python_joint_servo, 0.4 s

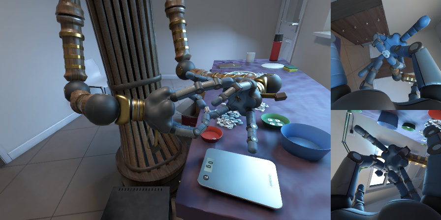R joints 63 16 -73 100 85 -65 -130, 659 2 218, 28 94 -21, -82 34 46, 18, tips 0 -18 163, 116 0 177, 0 20 163, -116 0 176. L joints -22 16 37 84 82 -100 126, 659 24 221, 8 -100 0, 50 4 87, 36, tips 0 28 179, 146 0 158, 0 -27 178, -144 0 160. Torso joints 384. Camera 968 -260 446, -81 35 -48, 44 89 -9
right.servo_j([1.106, 0.281, -1.277, 1.747, 1.490, -1.140, -2.276])
right.gripper.move(0.018)
right.move_thumb(0.000, -0.018, 0.163)
right.move_index(0.116, 0.000, 0.177)
right.move_middle(0.000, 0.020, 0.163)
right.move_ring(-0.116, 0.000, 0.176)
left.servo_j([-0.391, 0.271, 0.647, 1.461, 1.430, -1.744, 2.201])
left.gripper.move(0.036)
left.move_thumb(0.000, 0.028, 0.179)
left.move_index(0.146, 0.000, 0.158)
left.move_middle(0.000, -0.027, 0.178)
left.move_ring(-0.144, 0.000, 0.160)
torso.move(0.384)

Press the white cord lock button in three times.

right.gripper.move(0.003)
right.move_thumb(0.000, -0.012, 0.158)
right.move_index(0.117, 0.000, 0.176)
right.move_middle(0.000, 0.010, 0.156)
right.move_ring(-0.117, 0.000, 0.176)
left.servo_j([-0.389, 0.278, 0.644, 1.457, 1.422, -1.751, 2.227])
left.move_thumb(0.000, 0.028, 0.178)
left.move_middle(0.000, -0.028, 0.179)
left.move_ring(-0.146, 0.000, 0.157)
